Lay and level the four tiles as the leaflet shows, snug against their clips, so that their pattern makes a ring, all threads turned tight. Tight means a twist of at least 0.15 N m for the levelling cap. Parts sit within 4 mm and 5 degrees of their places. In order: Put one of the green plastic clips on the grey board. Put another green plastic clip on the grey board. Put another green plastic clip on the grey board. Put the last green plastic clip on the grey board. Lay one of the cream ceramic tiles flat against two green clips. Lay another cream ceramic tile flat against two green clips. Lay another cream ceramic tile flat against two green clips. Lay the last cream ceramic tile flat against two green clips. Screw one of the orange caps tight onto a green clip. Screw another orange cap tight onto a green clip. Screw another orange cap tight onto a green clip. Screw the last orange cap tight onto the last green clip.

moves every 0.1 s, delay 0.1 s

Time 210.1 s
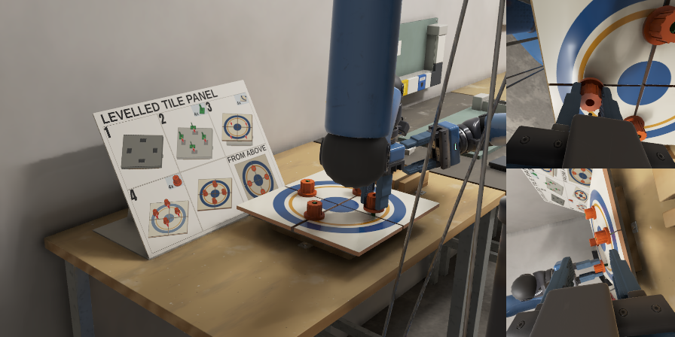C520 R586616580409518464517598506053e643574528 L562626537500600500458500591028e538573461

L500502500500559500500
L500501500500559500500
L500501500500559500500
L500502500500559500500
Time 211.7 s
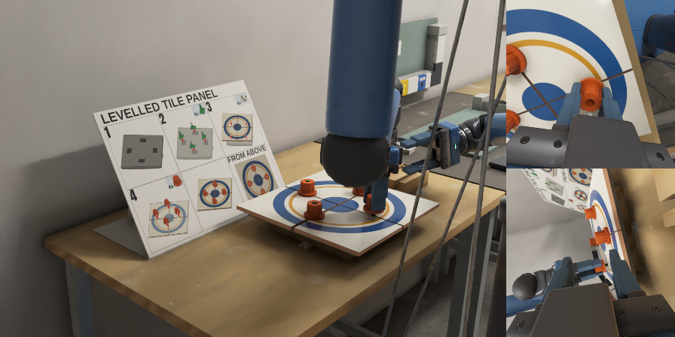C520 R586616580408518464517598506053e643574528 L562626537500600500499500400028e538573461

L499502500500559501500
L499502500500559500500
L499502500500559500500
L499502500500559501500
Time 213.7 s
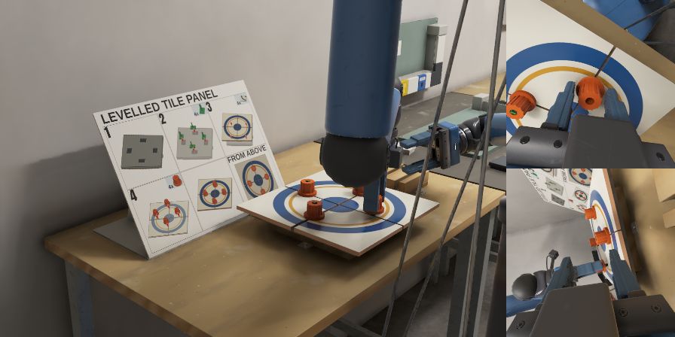C520 R586616580409518464517598506053e643574528 L562626537500600500481500402044e538573461

L500500500500442500500
L500500500500442500500
L500499500500442500500
L500499500500441500500
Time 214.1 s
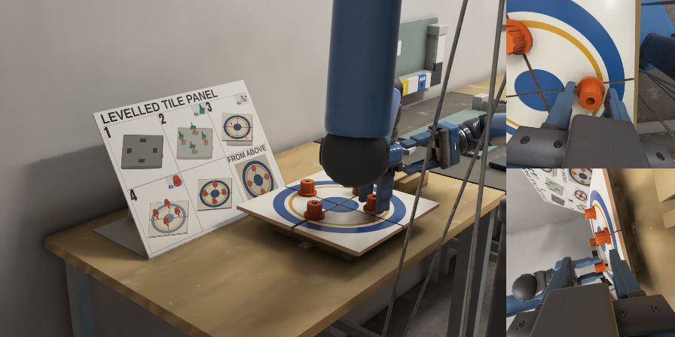C520 R586616580409518464517598506053e643574528 L562626537500600500564500423044e538573461

L500500500500441500500
L500500500500442500500
L500500500500442500500
L500500500500442500500
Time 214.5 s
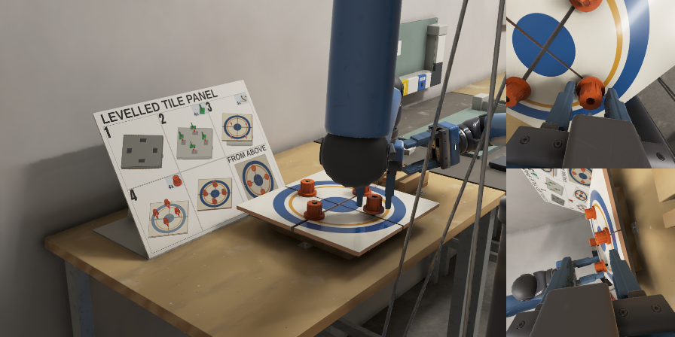C520 R586616580409518464517598506053e643574528 L562626537499600500600501502044e538573461

L500500500500442500500
L500500500501441500500
L500500500501441500500
L500500500500442499500
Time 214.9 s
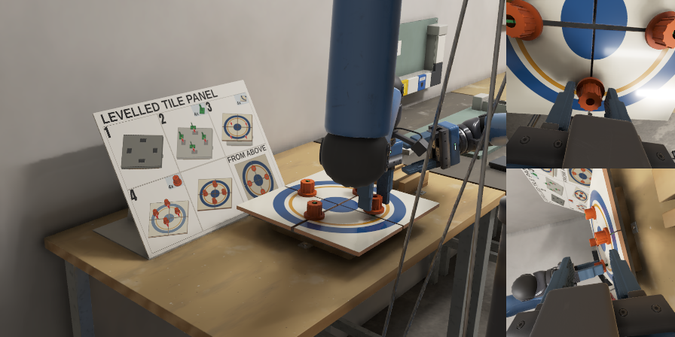C520 R586616580409518464517598506053e643574528 L562626537499600500560500580044e538573461

L500499500500442499500
L500499500500442500500
L501500500500442500500
L501500500500442500460
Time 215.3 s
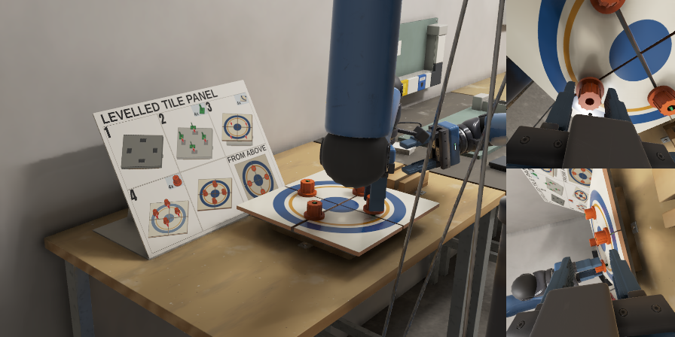C520 R586616580409518464517598506053e643574528 L562626537500600500476500597044e538573461

L500500500500442500460
L500500500500446500460
L500500499500466500500
L500500499500488500466
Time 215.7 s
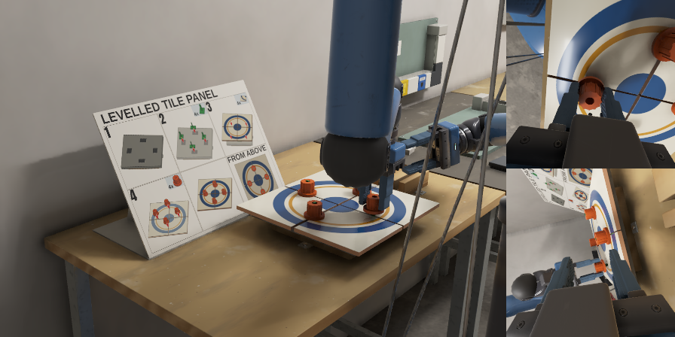C520 R586616580409518464517598506053e643574528 L562626537500600500417500556028e538573461

hold
hold
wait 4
L499500499
hold
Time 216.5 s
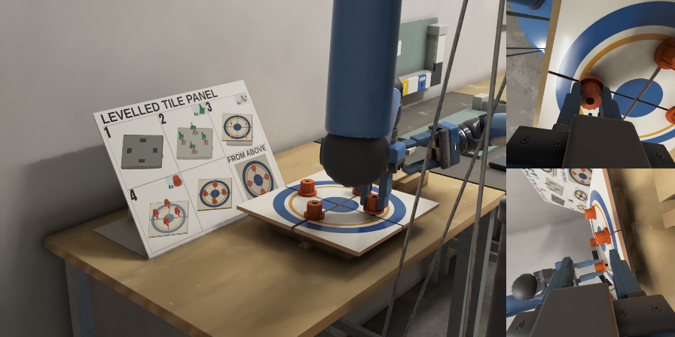C520 R586616581409518464517598506053e643574528 L562626537500600500417500555028e538573461

hold
L499500499500525501500
L499500499500550501500
L499500499500557501500
